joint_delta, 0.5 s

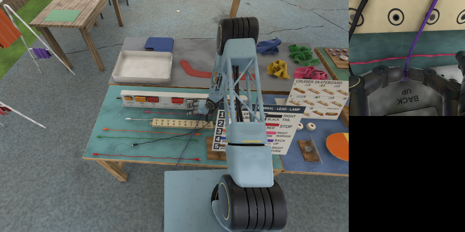R joints 2 63 -5 110 -46 -20 -40, 714 -16 887, 35 15 -92, 9 98 19, 4, tips 0 -17 158, 30 95 177, 0 10 161, -30 94 177. Torso joints 770. Base. Head -2 57. Camera 10 201 1908, 55 -2 -83, -3 -100 0

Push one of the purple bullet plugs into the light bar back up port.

R503502507490498512508496t500510494i500500500m500484490r500500500 B500500500 E500500
